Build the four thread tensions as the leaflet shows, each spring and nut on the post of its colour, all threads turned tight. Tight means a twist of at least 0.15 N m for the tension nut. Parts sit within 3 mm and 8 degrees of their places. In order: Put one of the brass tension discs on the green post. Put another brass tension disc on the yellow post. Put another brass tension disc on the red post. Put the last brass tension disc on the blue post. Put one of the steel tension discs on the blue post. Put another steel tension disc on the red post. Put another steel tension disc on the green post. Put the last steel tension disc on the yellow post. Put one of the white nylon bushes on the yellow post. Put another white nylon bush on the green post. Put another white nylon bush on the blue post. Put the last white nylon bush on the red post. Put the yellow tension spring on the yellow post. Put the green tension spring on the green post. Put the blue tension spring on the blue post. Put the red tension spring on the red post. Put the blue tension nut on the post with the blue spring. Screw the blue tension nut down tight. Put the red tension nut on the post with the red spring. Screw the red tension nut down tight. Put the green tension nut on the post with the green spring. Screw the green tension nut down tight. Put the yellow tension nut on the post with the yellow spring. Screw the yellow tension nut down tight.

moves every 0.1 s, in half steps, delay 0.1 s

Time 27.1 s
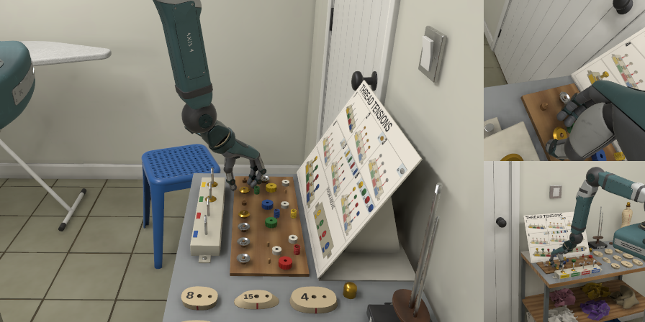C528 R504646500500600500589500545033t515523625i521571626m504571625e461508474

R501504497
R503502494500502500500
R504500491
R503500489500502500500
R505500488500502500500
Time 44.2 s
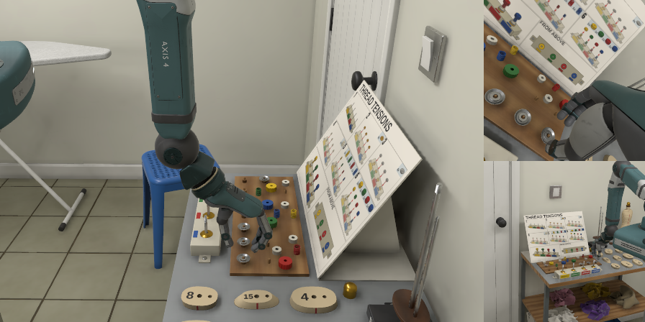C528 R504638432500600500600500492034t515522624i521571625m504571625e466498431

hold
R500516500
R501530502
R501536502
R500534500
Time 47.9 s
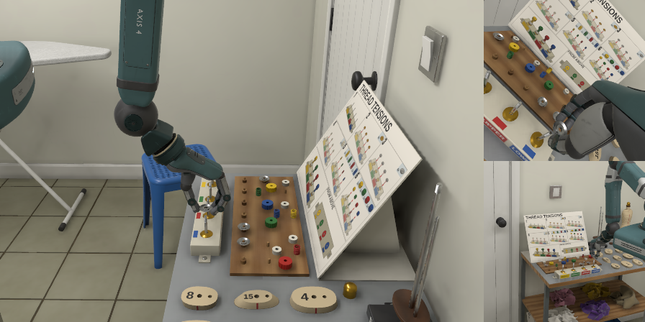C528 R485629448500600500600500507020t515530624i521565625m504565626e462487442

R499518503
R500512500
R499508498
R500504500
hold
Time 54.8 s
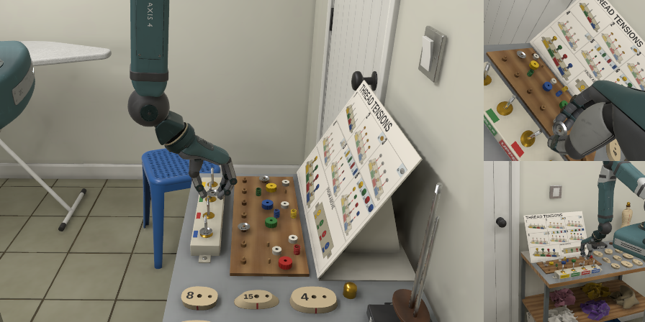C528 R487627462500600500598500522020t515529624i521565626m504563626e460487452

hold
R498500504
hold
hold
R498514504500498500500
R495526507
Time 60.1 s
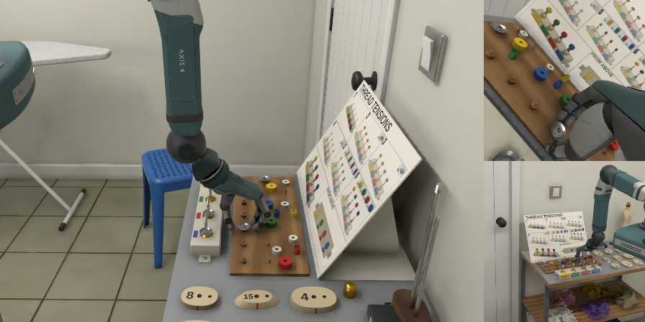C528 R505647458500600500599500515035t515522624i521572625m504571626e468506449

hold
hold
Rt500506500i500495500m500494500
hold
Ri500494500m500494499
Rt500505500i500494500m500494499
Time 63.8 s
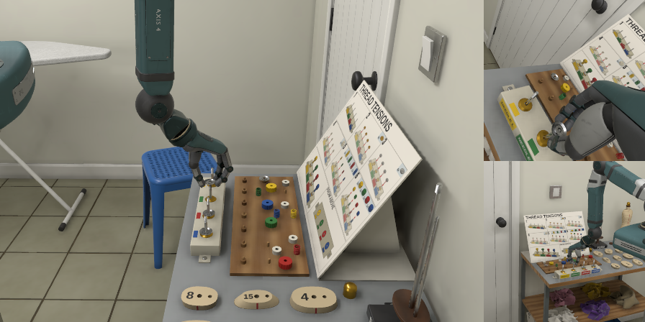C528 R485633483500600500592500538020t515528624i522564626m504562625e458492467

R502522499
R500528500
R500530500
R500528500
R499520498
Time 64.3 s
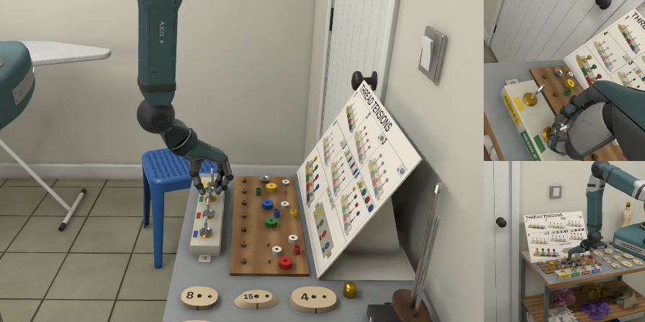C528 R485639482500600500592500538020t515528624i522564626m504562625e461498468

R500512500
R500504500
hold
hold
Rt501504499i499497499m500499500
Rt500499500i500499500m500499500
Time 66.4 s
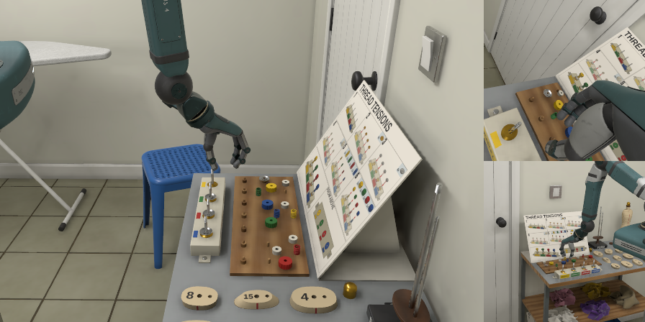C528 R496626491500600500591500542034t515522624i522571625m504571625e454486468

R571532563500494500500
R568538562500494500500
R565542560
R553538548501496497500
R535530533
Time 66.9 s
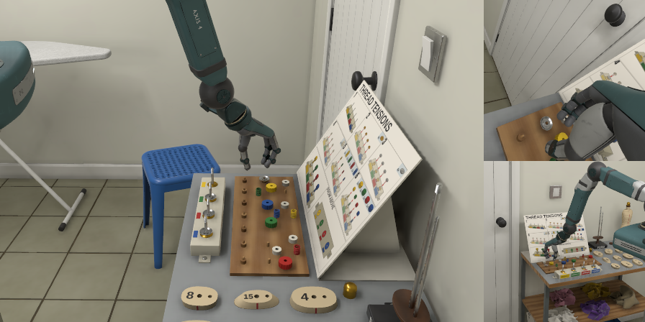C528 R514635508499600500589501546034t515522624i522571625m504571625e458500474

R519518517
R506508506
R501502502
R500500500
R500500500500500500500
hold
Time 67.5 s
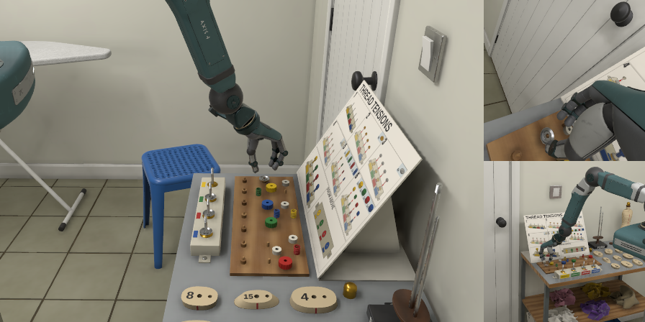C528 R518639511500600500588500547034t515522624i522571625m504571625e460507476

R499508498
R499522498
R500532500
R500536500
R500530500
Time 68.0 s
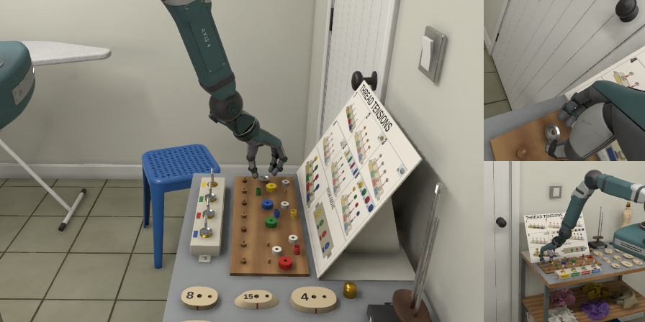C528 R518644511500600500588500547034t515522624i522571625m504571625e460511476

R500518500
hold
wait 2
Rt500505500i500496500m500496500
hold
Rt500505500i500496500m500496500
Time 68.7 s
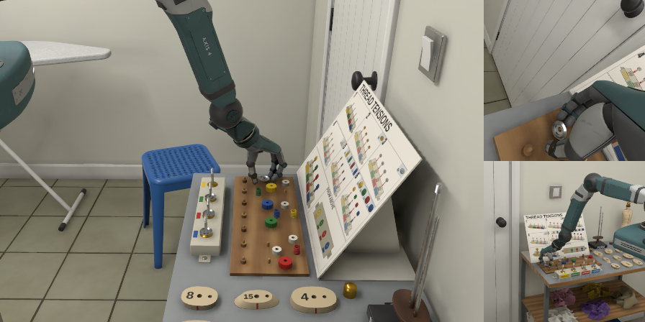C528 R518647511500600500588500547033t515523624i522570625m504570625e461515477

Rt500505500i500496500m500496500
Rt500505500i500496500m500496500
Rt500505500i500496500m500496500
Rt500499500i499501500m500495500
Rt500503499i499498500m500499500
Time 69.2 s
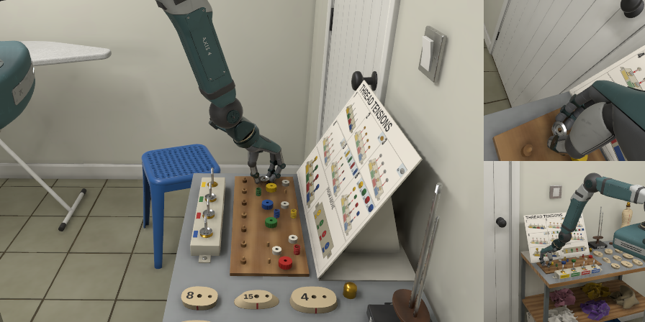C528 R518647511500600500588500547021t515529625i522565626m504564625e461515477

Rt501508497i499495498
Rt500507498i500496499m500501499
R499492498i500496499m500499499
R500476500m500498499
R484456493
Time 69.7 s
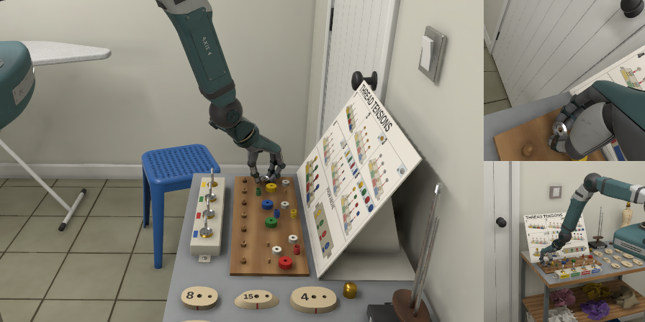C528 R518646511500600500588500547020t515530624i521565625m504565625e461514477

R455440482
R428438472500498500500
R414448467t501506499i500495499m500497499
R407458464498498501500t501507499
R404466463498496501500
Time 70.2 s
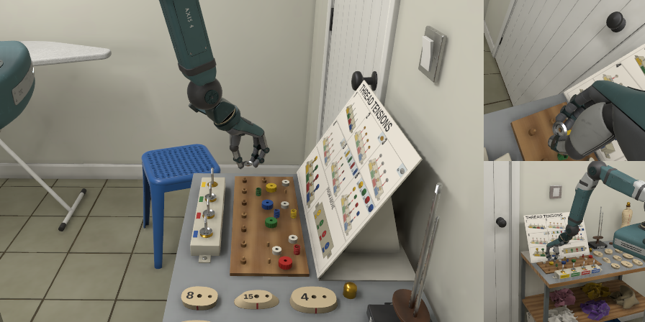C528 R504633506501600500588499548020t515530624i521565625m504564625e456497475

R416476468
R440488477t500507498
R465498488
R486500496
hold
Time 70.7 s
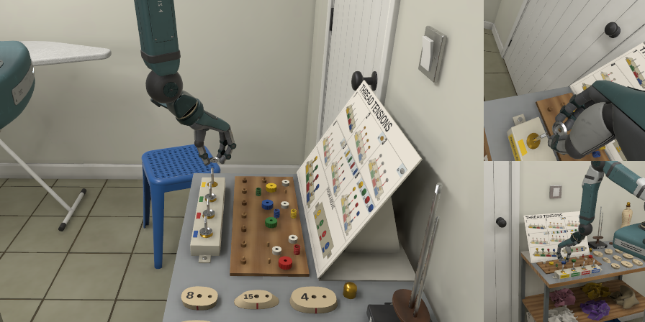C528 R486627498500600500587499550020t515530624i522565626m504564625e452487474

R498500501498500501500
hold
R500500500500500500500
R499508503
R496520505500498500500
R497524506
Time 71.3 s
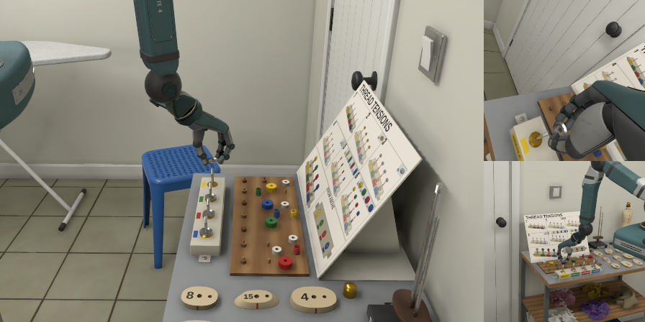C528 R485628499500600500587500550020t515530624i522565626m504564625e452488475

R498520504
R498514501
R500510500
R500506500
hold
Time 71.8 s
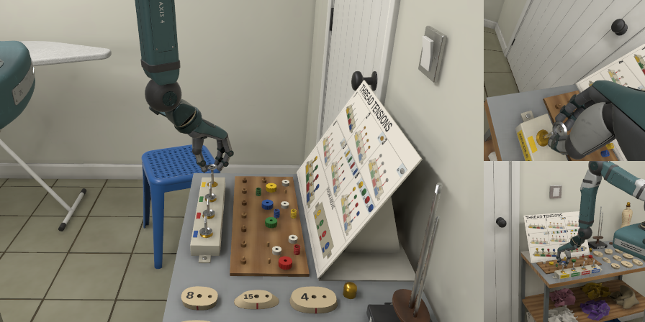C528 R485633499500600500586500551020t515530624i522565626m504564625e453492476

R500500500
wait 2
R500508500
R500516500
R500522500
R500526500
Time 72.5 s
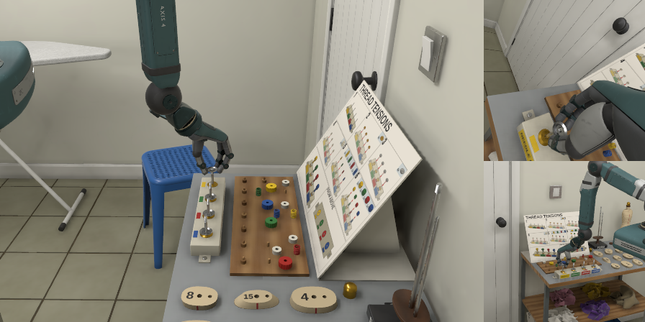C528 R485635500500600500586500551020t515530624i522565626m504564625e454494477

R500528500
R500528500
R500522500
R500512500
R499504498
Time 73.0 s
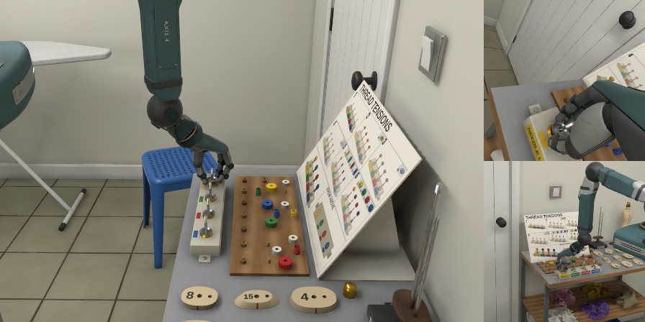C528 R485642500500600500586500551020t515530624i522565626m504564625e456501478

R499502498
hold
hold
Rt500505499
Rt500502500i500499500m500499500
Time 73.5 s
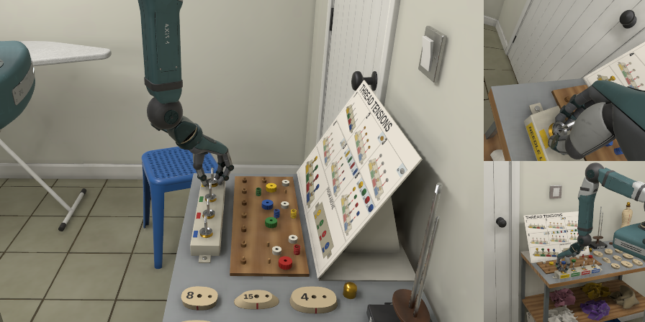C528 R485642499500600500586500551020t515530624i522565626m504564625e457502478

Rt500499500i500501500m500501500
Rt500497500i500503500m500503500
Rt500496500i500505500m500505500
hold
Ri500502500m500502500
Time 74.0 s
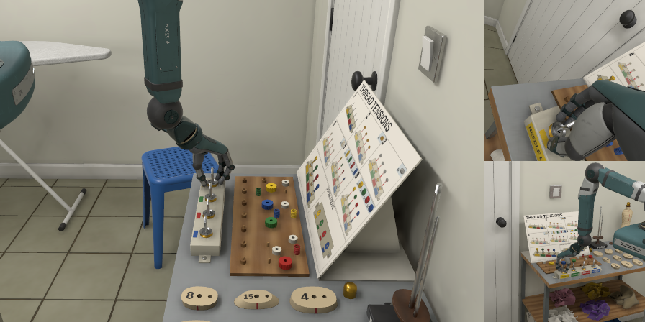C528 R485642499500600500586500551027t514526625i522569626m503568625e457502478

hold
R500496500
R500484500
R500466500
R505436501
R515418503t501499500
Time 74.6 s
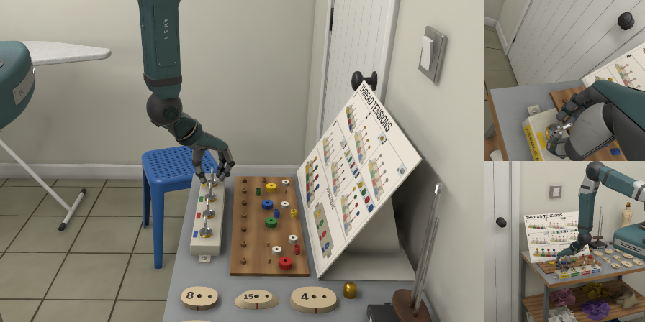C528 R485639500500600500586500551029t514525625i522570626m503569625e456498478

R548434507500504500500
R581466513500506500500m501501500
R600496516500508500500
R602514517500508500500
R601526515500506500500
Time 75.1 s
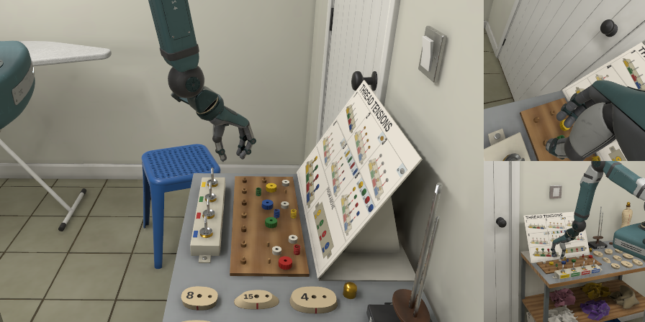C528 R500626502500600500588500547030t515524625i522570626m504569625e454489473

R599534514500506500500
R596542514502506499500
R588542511501504497500
R565536508501502497500
R540526505501502497500
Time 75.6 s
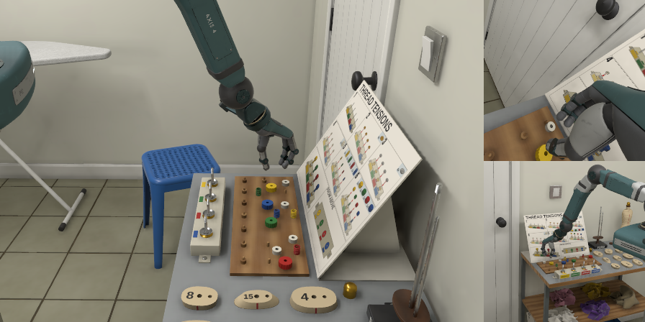C528 R526635506499600500591501542031t515524625i522570626m504570625e461506472

R517514502
hold
R502500499
hold
R500502500
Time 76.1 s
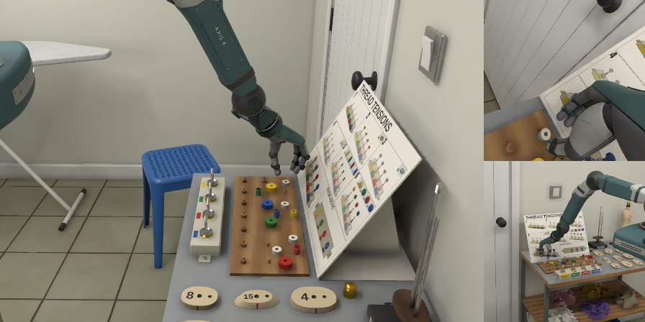C528 R532639507500600500591500541031t515524625i522570626m504570625e463512472

R499516503
R499530505
R499536505
R499536503500500500500
R500524500
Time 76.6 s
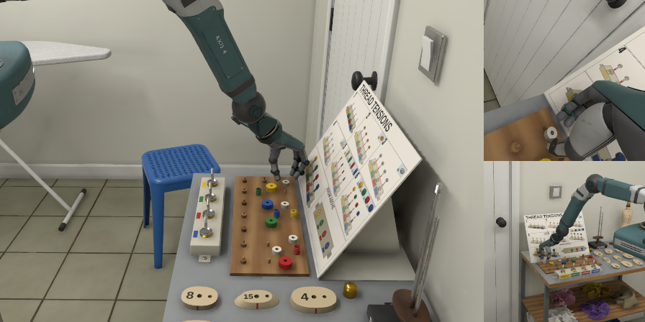C528 R532644508500600500591500542031t515524625i522570626m504570625e464517472

R499512498
R500504500
hold
Ri499499500
hold
Rt500506500i499494500m500495500
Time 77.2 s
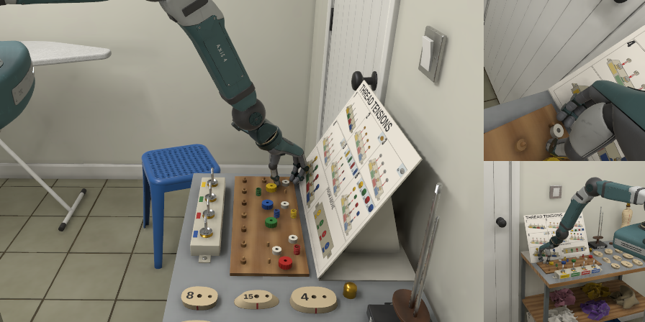C528 R532647508500600500591500542031t515524625i521569626m504570625e464521473

Ri500494500
Ri500493500m500495500
Rt500505500i500492499m500495500
Rt500504500i500491499m500495500
Rt500505500i500492499m500495500
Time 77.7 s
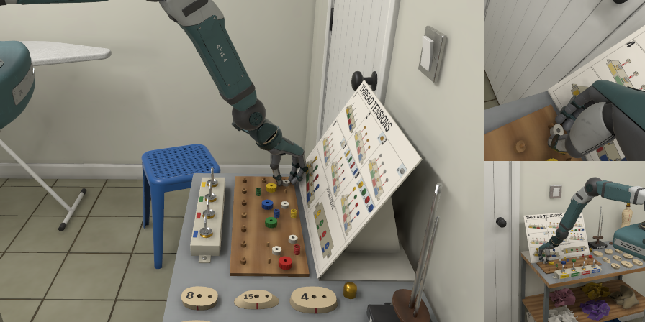C528 R532647508501600500591499542017t515531625i521563626m504563625e464521473

Rt500500499i500498500m500495500
Ri500499499m500495500
Rm500495500
Rt500501500i500497499m499500500
Rt500504499i500496499m500501499
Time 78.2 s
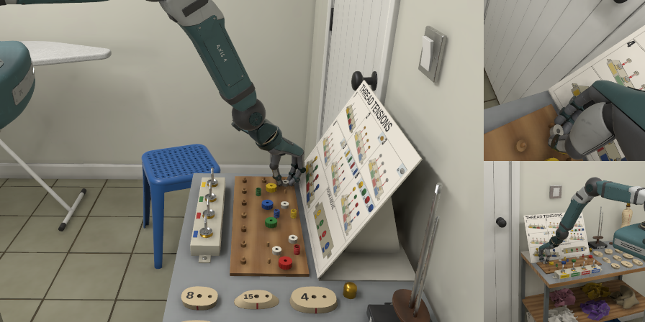C528 R532647508500600500591499542013t515530624i521561625m504556626e464521473

hold
Rt500503500
Rm500499500
hold
R499500498
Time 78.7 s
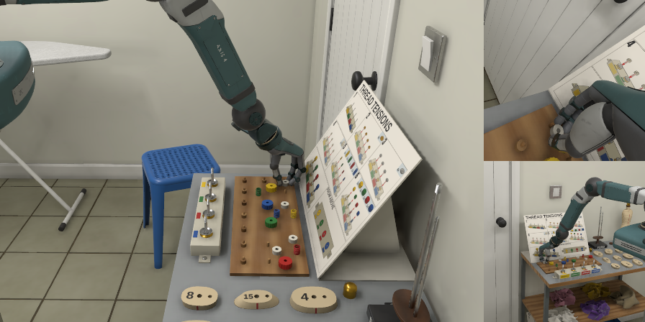C528 R532647508500600500591500542013t515531624i521560625m504558625e464521473

R499486498
R495468499
R465454492500498500500
R432450486500496500500
R410452481500496500500
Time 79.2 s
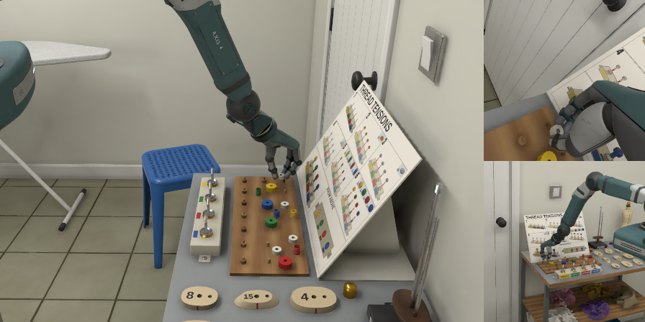C528 R527640507500600500591500542013t515531625i521560625m504557625e463513472

R401460481498496501500
R400464479498494501500
R400466479498494501500
R398468480499494503500
R404474482501494502500
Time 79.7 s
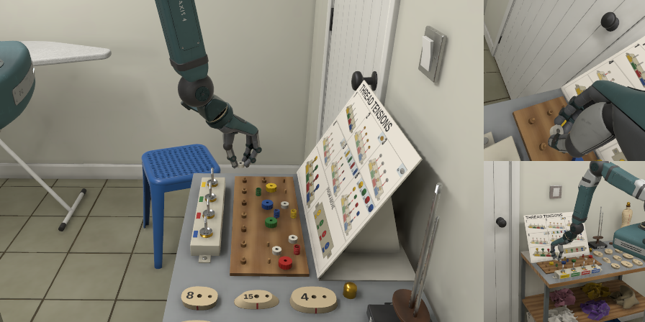C528 R500630501501600500588499547013t515531625i521560625m504557625e456494473

R425482486
R451492491499496503500
R477498497
hold
R498500501
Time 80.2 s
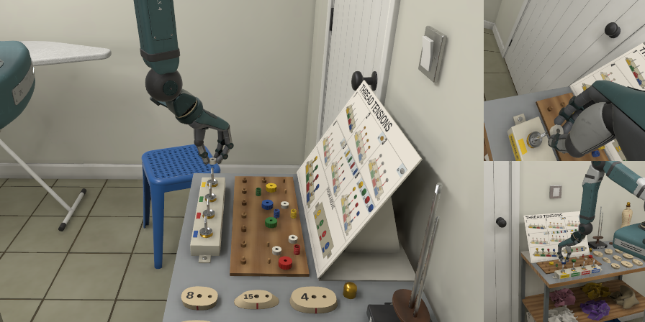C528 R486626498500600500587500550013t515531625i521560625m504557625e451486474

hold
R498502501
R499510503
R499518505500498500500
R499518505
R499514503
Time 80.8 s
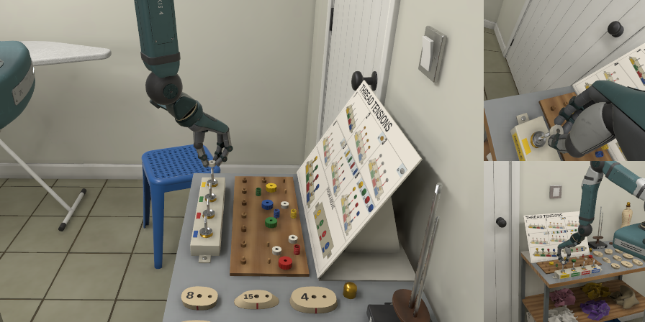C528 R486629499500600500586500550013t515531625i521560625m504557625e452488475

R500512500
R500508500
R500504500
hold
hold
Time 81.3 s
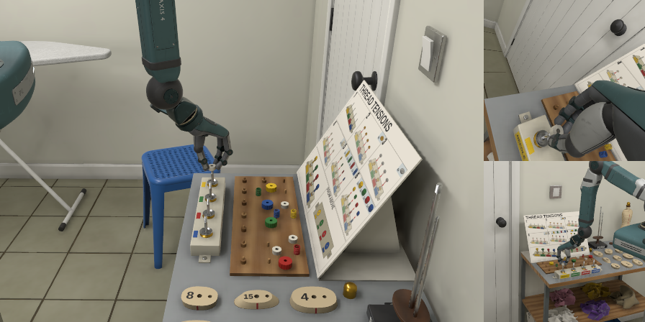C528 R486631499500600500586500551013t515531625i521560625m504557625e453491476

R500508500
R500516500
R500522500
R500526500
R499528498
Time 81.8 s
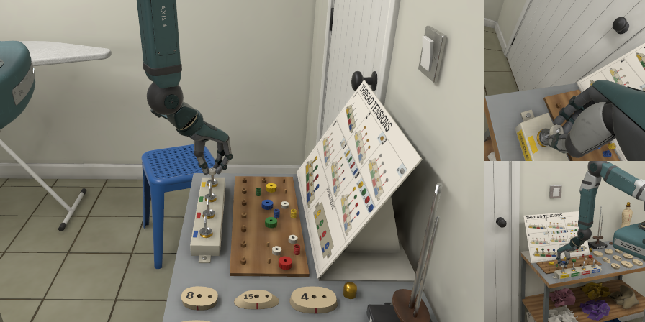C528 R486635499500600500586500551013t515531625i521560625m504557625e454494477

R500526500
R500520500
R500512500
hold
hold
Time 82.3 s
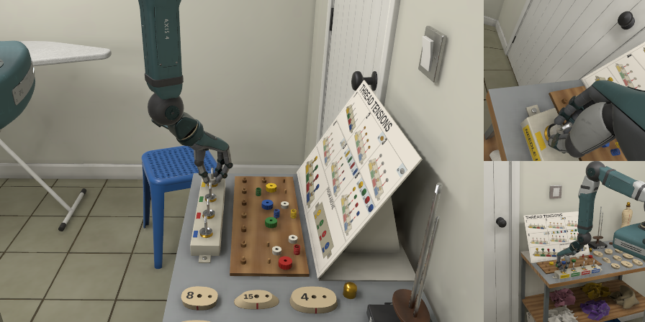C528 R486640499500600500586500551013t515531625i521560625m504557625e456499478

hold
Rt501502500i500499500
Rt500501500i500499500
Rt500498500i500502500m500502500
Rt500496500i500504500m500505500
